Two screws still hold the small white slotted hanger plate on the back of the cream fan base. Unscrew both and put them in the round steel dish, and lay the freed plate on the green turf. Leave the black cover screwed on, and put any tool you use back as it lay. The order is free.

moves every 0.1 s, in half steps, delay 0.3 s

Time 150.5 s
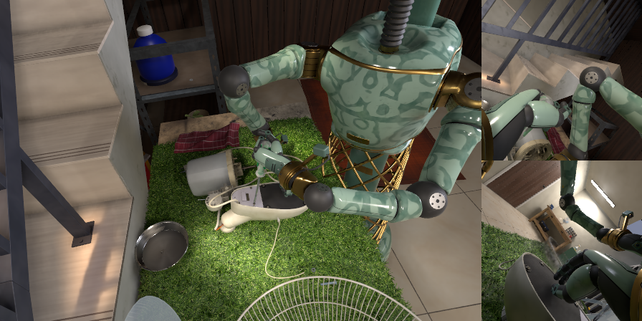C545 R519661378506586449542452423007t512531603i518550605m504550605e489586401 L505612383489505599599511510000t530443588i516469553m505469550e585626338

L485504501513468501500
R494514500t500476503 L488506496513470501500
L491506486513468501500
L488508492511466500500
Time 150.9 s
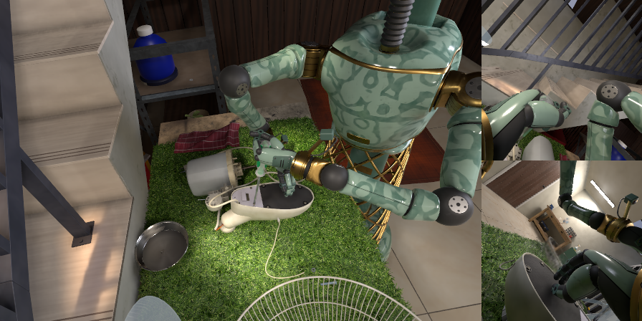C545 R519661378506586449542451423006t512531603i518550605m504550605e489586401 L500611383456497590589511544000t530443588i516469553m505469550e587614330

L477506491513448501500e473522523
L471504481520420503500e453550550
L472506472522404502500e434560579
Rt500476503 L479508467522398502500e427560605
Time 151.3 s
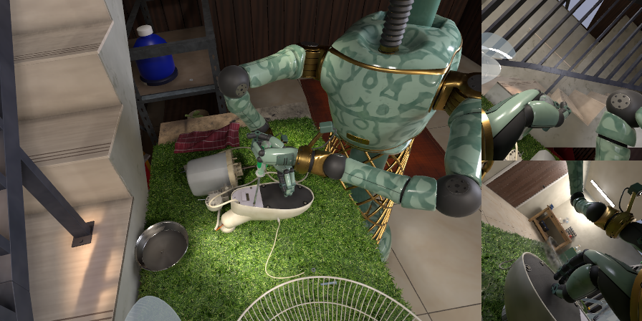C545 R519661378506586449542452423006t512532603i518550605m504550605e489586401 L497610380431491572572508569000t530443588i516469553m505469550e582609330

L485510472520408501500e437544610
L490510474518426502500
L497508482512452504500
R496514500 L501504491
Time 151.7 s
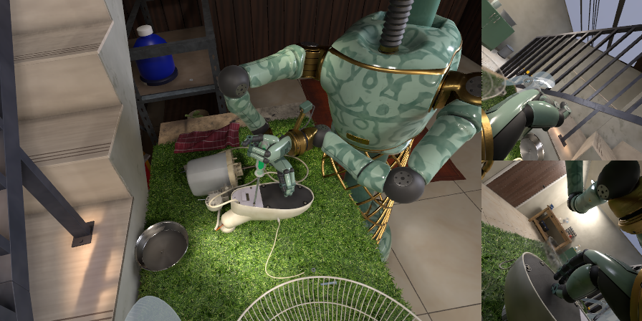C545 R519661378506586449542452423006t512532603i518550605m504550605e489586401 L491609372402485509510497599000t530443588i516469553m505469550e568620350

L499504498501506504500
Rt500476504 L501504508497528503500
L502504516492552501500
L507506523487572501500
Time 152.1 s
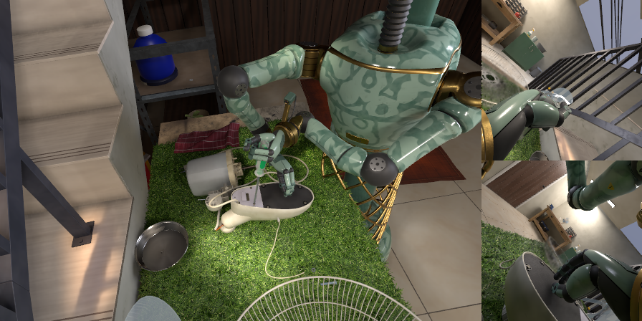C545 R518661379507586449542451423005t513532603i518550605m504550605e489586401 L491609370402484492493493600000t530443588i516469553m505469550e565620356

L513506523487582501500
L517506523487586499500e568462416
Rt499475503 L521506522487584499500
L526504518487580501500
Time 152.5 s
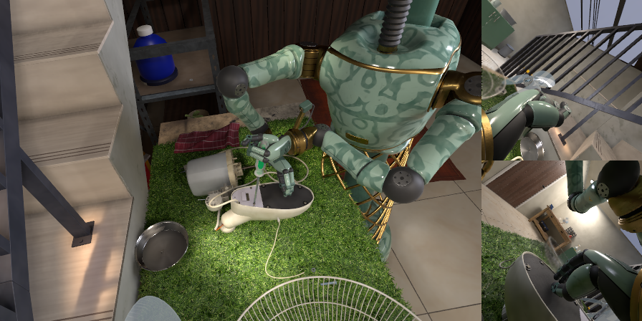C545 R518661379507586449541451423005t513533603i518550605m504550605e489586401 L493609376410486540541502591000t530443588i516469553m505469551e575615339

Rt499474503 L525504516487572501500
R498512501 L520506512489556498500
L511510502490540495500e523598545
Rt498474503 L513512499490536495500e505576547
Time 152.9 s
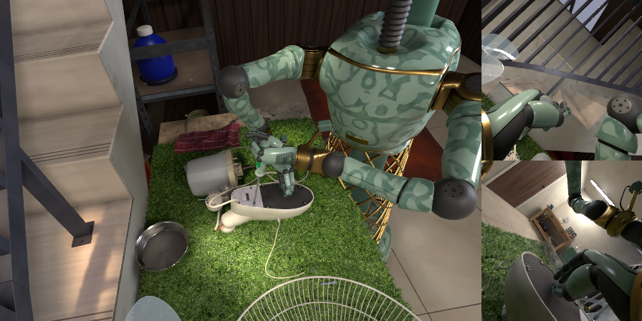C545 R518661378507586450541452423005t513532603i518550605m504550605e489586401 L499610382448492585585509552000t530443588i516469553m504469551e587613329

L515506501493538498500e489530528
L520504503489554500500
L526506501485572499500
R498514501t498474502 L525502497487570499500
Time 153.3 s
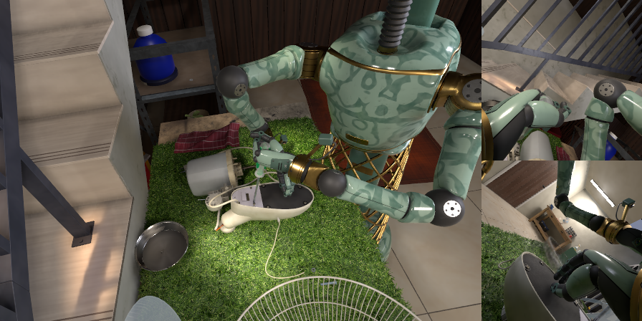C545 R518661378507586449541452423006t513532603i518550605m504550605e489586401 L503612382475499597597509525000t530443588i516469553m504468551e588627337

L521500492491556499500
Rt498473502 L516502496494534500500
R498512501 L506502500496512500500
Rt497474503
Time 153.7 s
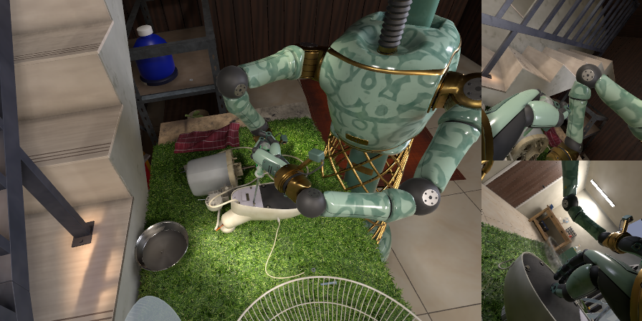C545 R518661378507586449541452423006t513531603i518550605m504550605e489586401 L509613381524507597597509476000t530443588i515469553m504468551e575618340

Rt497475503
Rt498476503 L501502502
Rt498477503
Rt498477504 L501500502
Rt498478504 L501496502
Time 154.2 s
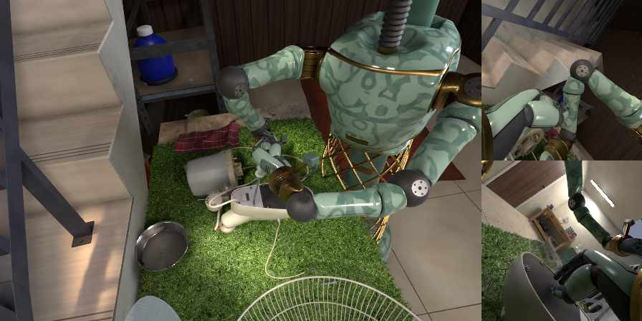C545 R518661378507586449541452423007t513531603i518550605m504550605e489586401 L510613381529509595595509470000t530443588i515469553m504468551e573616341

Rt498479504 L501494502
R498514501 L503496501
hold
Rt498477503 L504502499
hold
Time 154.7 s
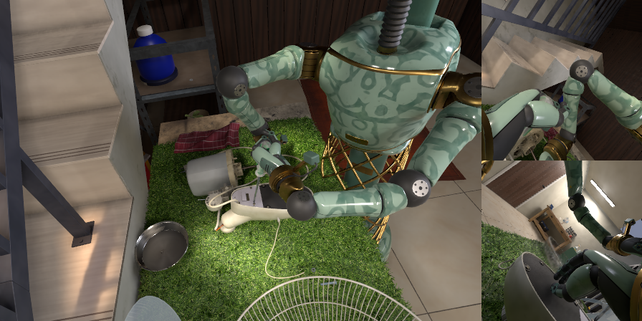C545 R518661378507586449541452423005t513532603i518550605m504550605e489586401 L510612381529509595595508470000t530443588i515469553m504469551e573616341

Rt498476503
hold
hold
hold
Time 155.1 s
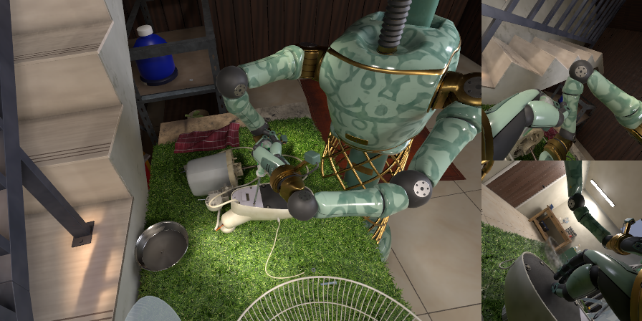C545 R518661378507586449541452423005t513532603i518550605m504550605e489586401 L511612381529509595595508470000t530443588i515469553m504469551e573616340

Rt498476503 L500500500
Rt498475503 L500502500
L500504500
L500506500
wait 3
L498508501
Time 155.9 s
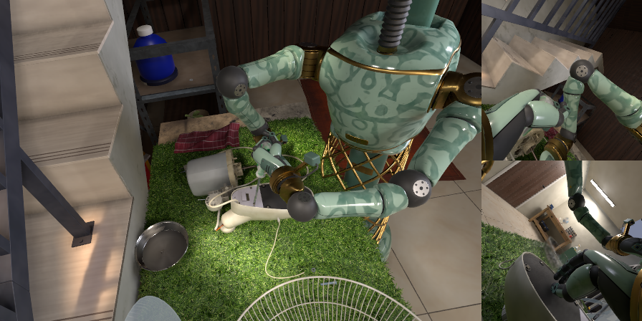C545 R518661378507586449541452423006t513532603i518550605m504550605e489586401 L511613381529509595595508470000t530443588i515469553m504469551e573616341

L496510501502496499500
L490510506504476499500
L481510505510454498500e557554487
L474510504515436499500e572562492
L467508502516422498500e571552494
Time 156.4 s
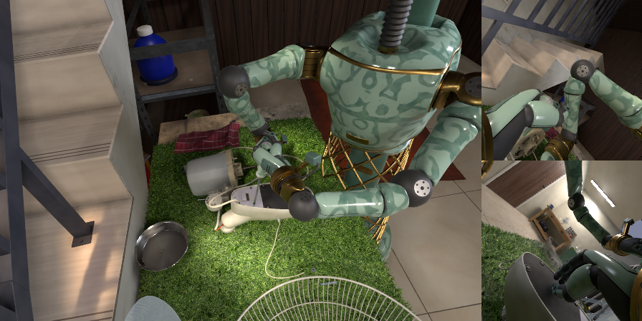C545 R519661378506586449542452423006t512532603i518550605m504550605e489586401 L510613382521509597597510478000t530443588i516469553m505469551e576618340

L471506496519428499500
R494516500t500476503 L477506496517448500500
L482504503513464501500
L489504498514468503500
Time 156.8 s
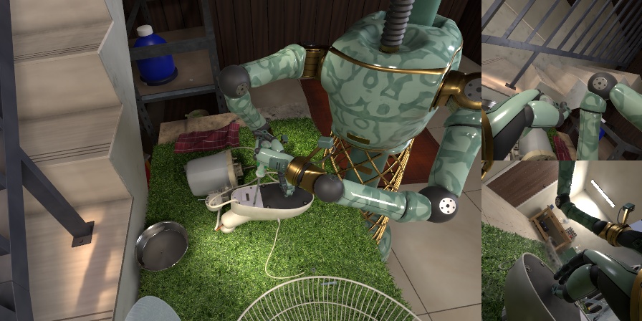C545 R519661378506586449542452423006t512531603i518550605m504550605e489586401 L503612382471501596595511529000t530443588i516469553m505469550e589626336

L488506492513464501500
Rt500476503 L487506488513464499500
L481506490513450501500e474516521
L471504485518422502500e452546548
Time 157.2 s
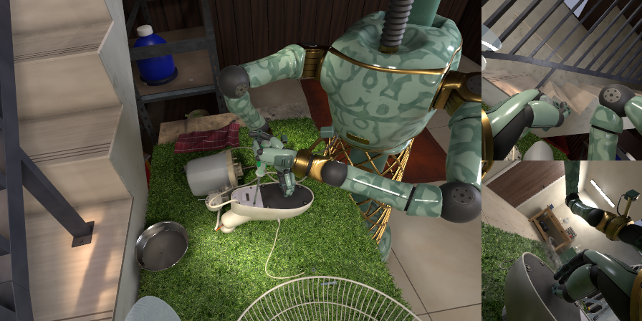C545 R519661378506586449542451423006t512532603i518550605m504550605e489586401 L499611381447494584584510554000t530443588i516469553m505469550e586610328

L469506475522404500500
L477508468522398502500
Rt501476504 L485508467522406502500
R496514500 L490510474518424502500
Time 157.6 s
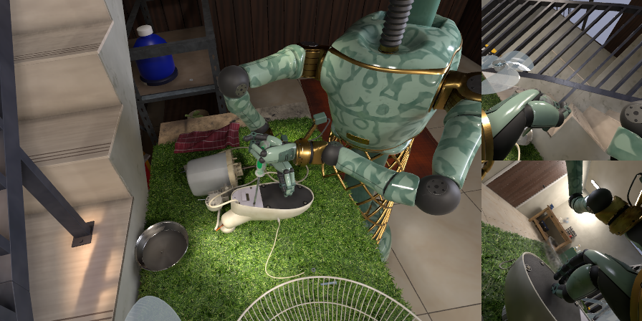C545 R519661378506586449542452423006t512532603i518550605m504550605e489586401 L493609377412486545545504589000t530443588i516469553m505469550e576615338

L497510482512450504500
Rt501476503 L498510488508476503500
hold
Rt501475503
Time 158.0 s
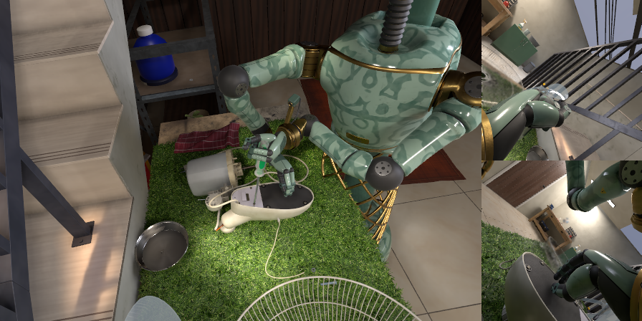C545 R519661379506586449542451423005t513532603i518550605m504550605e489586401 L491609370402484491492494599000t530443588i515469553m505469550e565620356

hold
L497508497
Rt501475503 L497504497
L497498497
Rt500474503 L499492498
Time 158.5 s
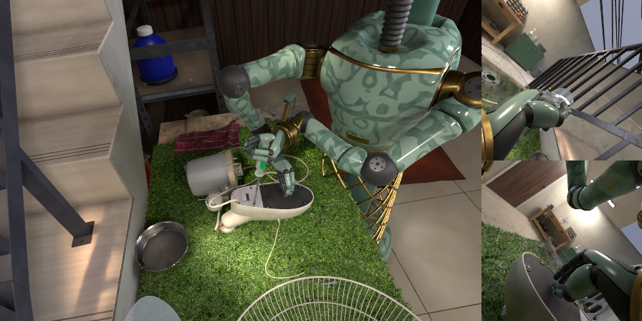C545 R519661379506586449542451423005t513532603i518550605m504550605e489586401 L491609369402485488489493599000t530443588i515469553m505469550e564620357

L503486501501504504500
L509484507500516506500
L512488519496536506500
R500512500 L508492533490558502500e537496434
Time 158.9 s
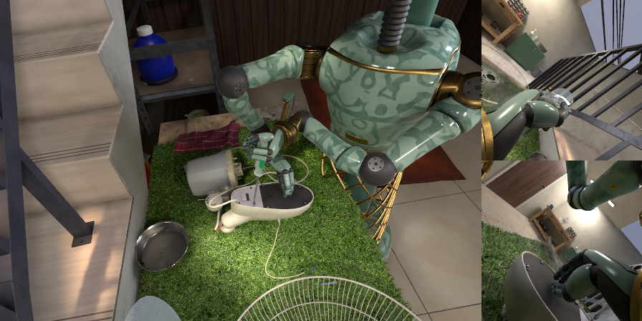C545 R518661378507586449541451423005t514532603i518550605m504550605e489586401 L491607369402484489490492599000t530443588i515469553m504469550e564620357

L508496544485576499500
Rt498474503 L515500550481586501500
L521502550481592501500
Rt498475503 L524502546481594501500
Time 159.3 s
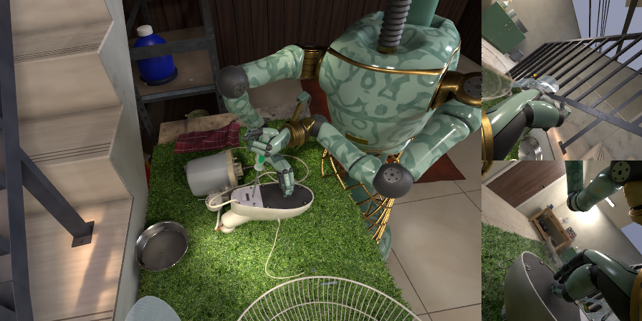C545 R518661378507586449541451423005t514532603i518550605m504550605e489586401 L493605377406482530531498595000t530443588i515469553m504469550e571618344

L525504538483586500500
L520508529484572498500
Rt498476503 L515512522483560496500
L516516515483560496500e502580544
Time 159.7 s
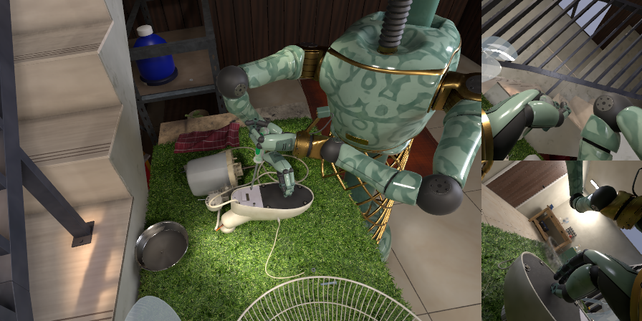C545 R518661378507586449541452423006t513531603i518550605m504550605e489586401 L499605389447489584584510554000t530443588i515469553m504469550e582610331

L520516514484568498500
L525508516487574501500
Rt498477503 L523508515487566501500
L516508509489554500500
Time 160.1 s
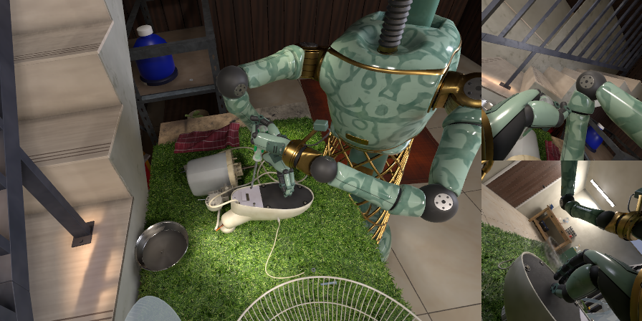C545 R518661378507586449541452423006t513531603i518550605m504550605e489586401 L504609393492501600599511508000t530443588i515469553m504469550e582623338

L511512506491538499500
L508514503494522500500
L503512501
L500510500
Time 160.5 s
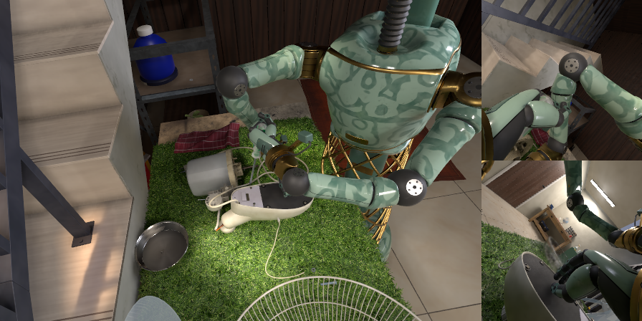C545 R518661378507586449541452423006t514532603i518550605m504550605e489586401 L509611395533509594594510467000t530443588i515469553m504469550e570617344

Rt498477503 L501510502
Rt498478504 L500506500500500500500
hold
hold
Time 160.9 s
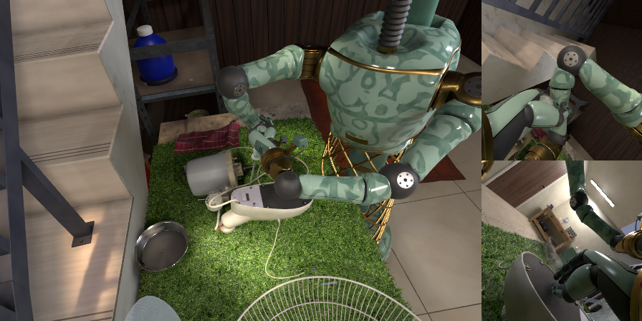C545 R518661378507586449541452423006t513532603i518550605m504550605e489586401 L509613395536510593592510463000t530443588i515469553m504469550e569616346

hold
Rt497477503
Rt497476503 L502502499
L504502499
Rt497475503 L506502498
L506504498
Rt497474502
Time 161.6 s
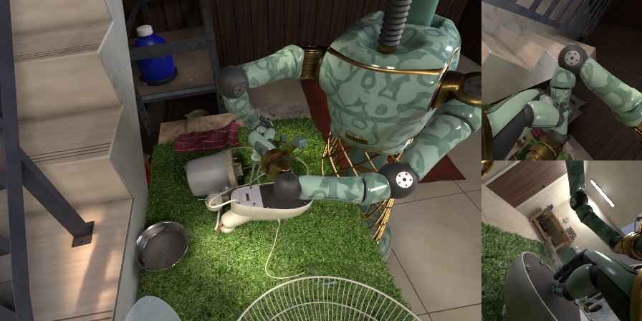C545 R518661379507586449541451423005t513533603i518550605m504550605e489586401 L509613395536510593592510463000t530443588i515469553m504469550e569616346

L504502500
Rt497473502
hold
hold
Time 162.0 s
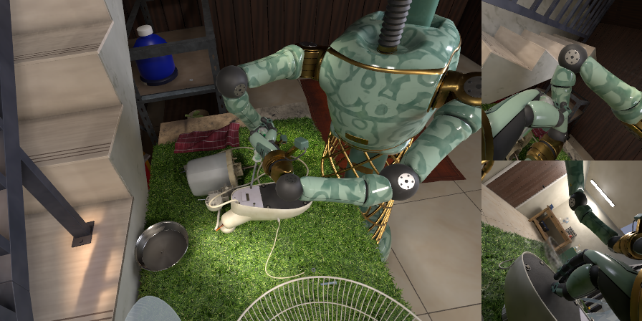C545 R518661378507586449541451423005t513532603i518550605m504550605e489586401 L510614395536510593592510463000t530443588i515469553m504469550e570617345

Rt497475503
L498500501
Rt497476503 L498502501
hold
Rt497477504 L501504502
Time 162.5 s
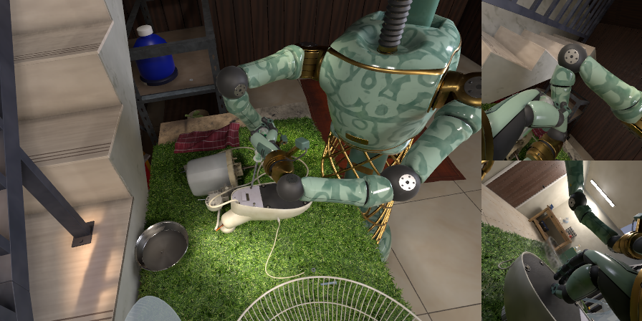C545 R518661378507586449541452423006t513531603i518550605m504550605e489586401 L510614394536510593592510463000t530443588i515469553m504469550e570617345

Rt497478504 L501506502
L498506501
L497508499
hold
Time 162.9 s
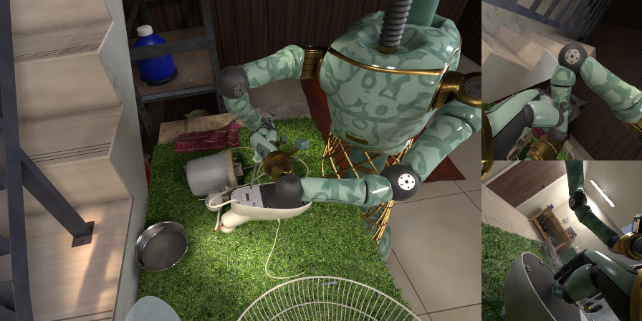C545 R518661378507586449541452423006t513532603i518550605m504550605e489586401 L510614395536510593592511463000t530443588i515469553m504469550e570617345

hold
Rt498477503 L498502501
L498498501
Rt498476503
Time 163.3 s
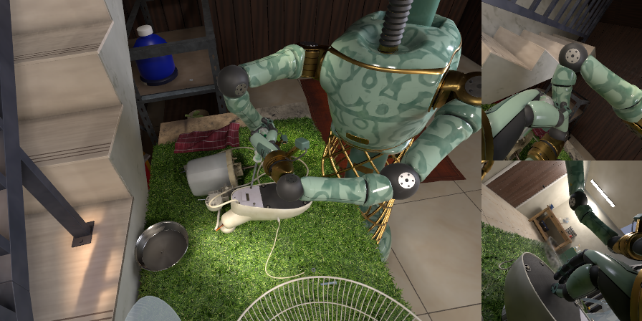C545 R519661379506586449542452423005t512532603i518550605m504550605e489586401 L510614395536511593592511463000t530443588i515469553m505469550e569617345

L501500502
Rt497475503
L503502501
R498512501t497474502 L500504500
